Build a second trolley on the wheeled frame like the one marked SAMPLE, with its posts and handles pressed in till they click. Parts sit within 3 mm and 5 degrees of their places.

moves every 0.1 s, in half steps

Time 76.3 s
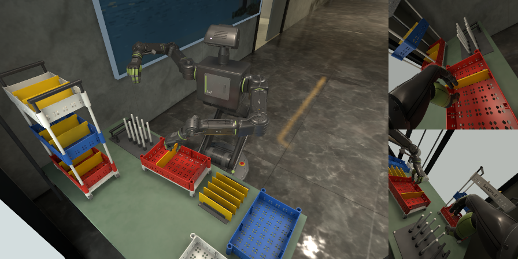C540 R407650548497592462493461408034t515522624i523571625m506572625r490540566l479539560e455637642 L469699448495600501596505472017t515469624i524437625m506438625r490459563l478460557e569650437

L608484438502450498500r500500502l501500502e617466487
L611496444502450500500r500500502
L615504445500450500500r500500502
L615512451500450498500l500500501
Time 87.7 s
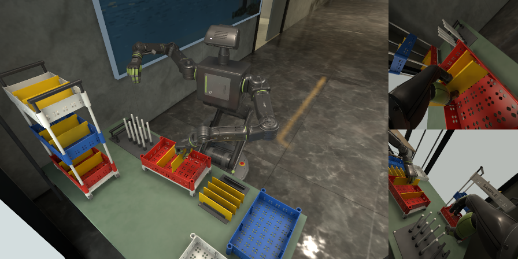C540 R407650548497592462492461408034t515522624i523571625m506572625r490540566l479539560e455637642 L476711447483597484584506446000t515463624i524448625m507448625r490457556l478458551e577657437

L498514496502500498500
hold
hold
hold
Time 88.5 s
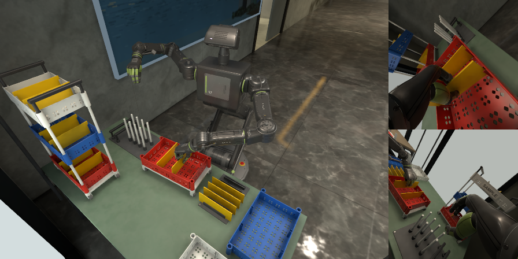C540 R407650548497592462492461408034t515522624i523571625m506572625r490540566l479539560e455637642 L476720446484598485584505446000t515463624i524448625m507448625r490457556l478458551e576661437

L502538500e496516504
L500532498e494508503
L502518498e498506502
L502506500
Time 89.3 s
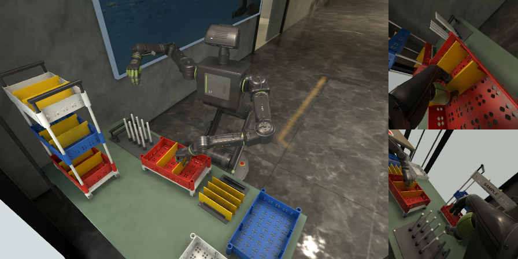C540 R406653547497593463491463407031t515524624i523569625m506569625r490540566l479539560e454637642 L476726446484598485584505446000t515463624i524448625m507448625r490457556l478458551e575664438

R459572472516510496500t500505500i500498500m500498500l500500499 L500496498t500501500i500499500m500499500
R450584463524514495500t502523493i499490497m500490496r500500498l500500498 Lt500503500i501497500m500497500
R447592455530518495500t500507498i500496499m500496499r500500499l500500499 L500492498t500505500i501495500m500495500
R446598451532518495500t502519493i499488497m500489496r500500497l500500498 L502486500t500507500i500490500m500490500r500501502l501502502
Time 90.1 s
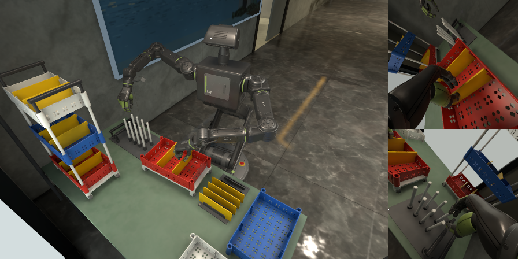C540 R389693535500600499470499405023t515528624i524566625m506566626r490540566l478539559e431630624 L476711446484598485584506446017t515469624i524438625m506438625r490459561l479461557e577658437

R502536498506504501500 L550408495502488504500r500500502l500500502
Rt500499500 L584418491505480506500r500500502l500500502
L605428489505476510500r500500502
L611436488505472510500r500500502
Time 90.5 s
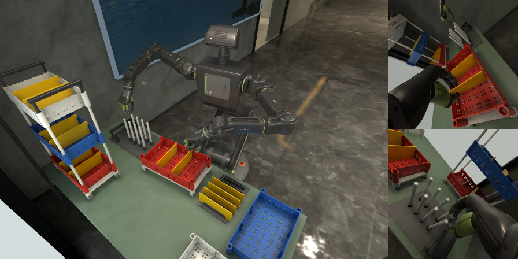C540 R389696535500600501469500405024t515527625i524566626m506566626r490540566l478539560e430631623 L494695444481597485591511460017t515469624i524438625m506438625r490459564l479461559e596649437

L611440488507470509500
L609444488507472509500r500500502
L611446488507472509500r500501501
L615446488507472507500
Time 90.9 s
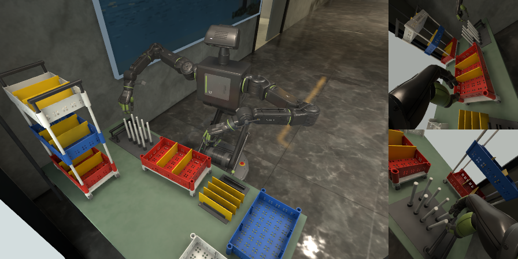C540 R389696535500600500469500405024t515527625i524566626m506566626r490540566l478539560e430631623 L518682442477596485596520481017t515469624i524438625m506438625r490459566l479461559e623646447

R502498500 L615448488507472507500
L615450488507472507500
L615450486507472509500
L615452486507472509500
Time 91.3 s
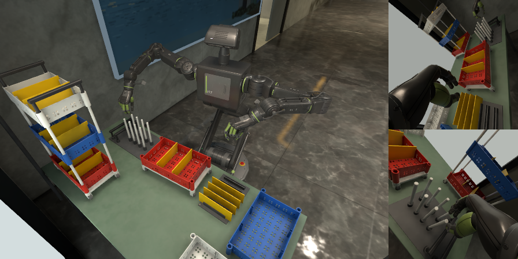C540 R389696535500600500469500405024t515527625i524566626m506566626r490540566l478539560e430631623 L542671440474595484596527503017t515469624i524438625m506438625r490460566l479461559e646644467

L615454486507472507500
Re500498500 L615454486507472507500e556514611
L615454486507472509500e541524604
L617454483507472509500
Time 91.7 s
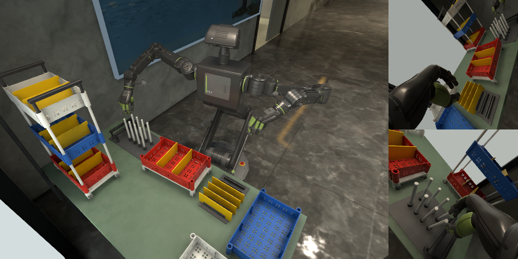C540 R389695535500600500469500405024t515527625i524566626m506566626r490540566l478539560e430631623 L567662437470594482591533524017t515469624i524438625m506438625r490460566l479461559e658647491

L617456483507470507500
L615458486507472507500
L611462486505474508500
L603466485505474508500
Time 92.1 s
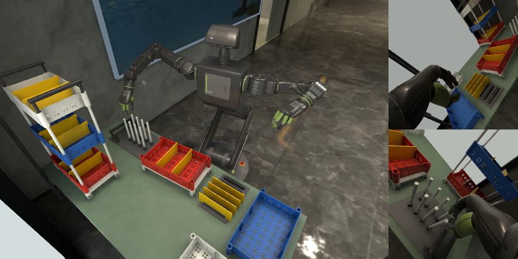C540 R389695535500600500469500405024t515527625i524566626m506566626r490540566l478539560e430631623 L591653435468593479582538543017t515469624i524438625m506438625r490460566l479461559e661651508

L585472487505478506500
L567478491505484506500
L538488494e499506506
Le500506502
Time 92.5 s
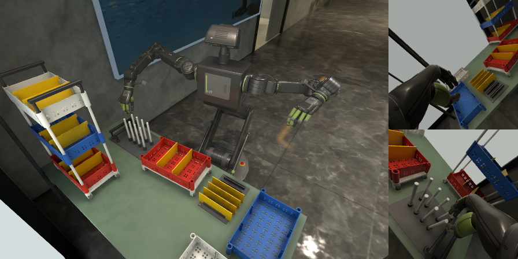C540 R389695535499600500469500405024t515527625i524566626m506566626r490540566l478539560e429631622 L603649434467592478576540551017t515469624i524438625m506438625r490460566l479461559e661652514

hold
L498498498500498498500
L498498498
hold
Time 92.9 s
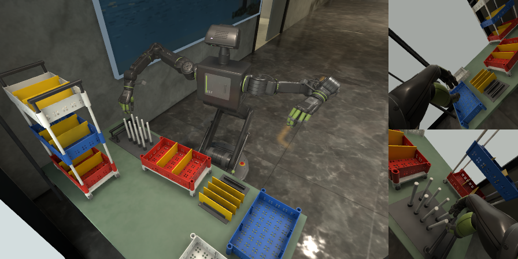C540 R389695535500600500469500405024t515527625i524566626m506566626r490540566l478539560e430631622 L603649434468592478576539552017t515469624i524438625m506438625r490460566l479461559e661652514

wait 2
L498500496
R498500498 L498502496
hold
L498500498
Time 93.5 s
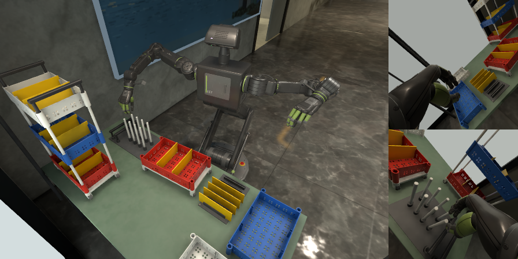C540 R389696535500600500469500405024t515527625i524566626m506566626r490540566l478539560e429631622 L603649434468592478576539552017t515469624i524438625m506438625r490460566l479461559e661652514

R500500498
hold
R502514498
R504540500500500498500
R504562500
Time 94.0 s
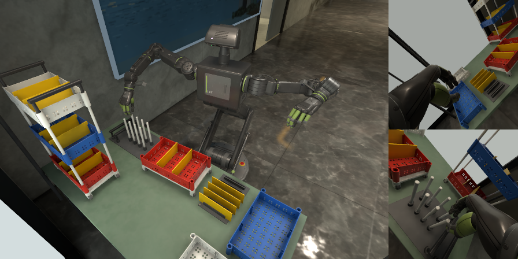C540 R390699535500600500469500405024t515527625i524566626m506566626r490540566l478539560e429631622 L603649434468592478576539552017t515469624i524438625m506438625r490460566l479461559e661652514

R502576498
R500578498
R498570498
R498548498
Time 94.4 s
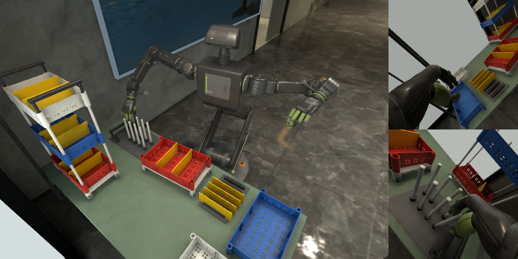C540 R390715535500600500469500405024t515527625i524566626m506566626r490540566l478539560e425634618 L602649434468592478576539552017t515469624i524438625m506438625r490460566l479461559e661652514

R500522498
hold
hold
Rt500506500i500494500m500495500
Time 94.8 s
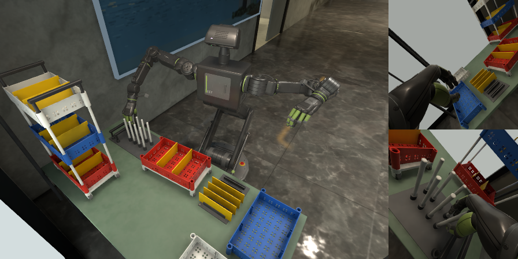C540 R390718535500600500469500405024t515527625i524566626m506566626r490540566l478539560e425635618 L603649434468592478576539552017t515469624i524438625m506438625r490460566l479461559e661652514

R500498500500498502500
R500500500i500494500m500494500
R500502498t500505500i500494500m500494500
Rt500505500i500494500m500494500
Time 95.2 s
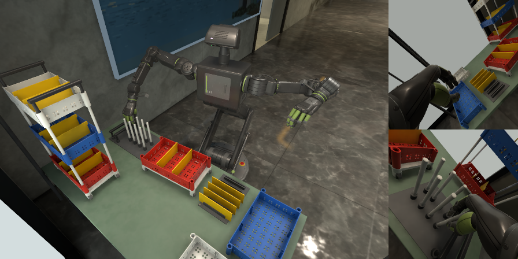C540 R390718535499600500470500405010t515534625i524559626m506559626r490540566l478539560e425635618 L603649434468592478576539552017t515469624i524438625m506438625r490460566l479461559e661652514

R498502498t500505500i500494500m500494500
Rt500500499i500493500m500499500
Rt500503499i499498499m500498499
R500490500t500508497i499498498m500496497r500500498l501500499
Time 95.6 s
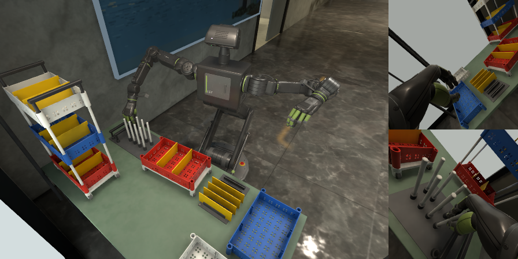C540 R390719535499600500470500405005t515535624i524553626m506557626r490540566l478539560e425635617 L603649434468592478576539552017t515469624i524438625m506438625r490460566l479461559e661652514

R500472498t501513496i499497497m500494497r500500497l501500497
R500452498t500509498i499498499m500496498
R500436498r500500497
R498414500m500495498r500500497l501500498
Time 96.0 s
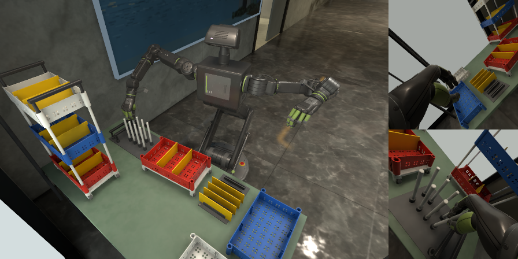C540 R390707535499600500470500405004t516537624i523554625m506557626r490540563l479539557e427632620 L602649434468592478576539552017t515469624i524438625m506438625r490460566l479461559e661652514

R494396501t500507498l501501498
R490384501r500500497l500501498
R488378501l500500498
R489374495500498500500r500500497l500500498
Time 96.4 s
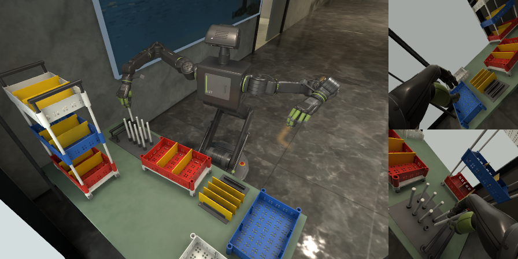C540 R388682536499600500470500405004t516537625i523554625m507557626r490540560l479540554e431629623 L603649434468592478576539552017t515469624i524438625m506438625r490460566l479461559e661652514

R494378483500496500500t499508497m499494497l500501498
R513398452500494498500t500509497i500497499m499493497r500501498l500501498e462530464
R536424424t500510496i499496498
R556456405500496500500l500501499
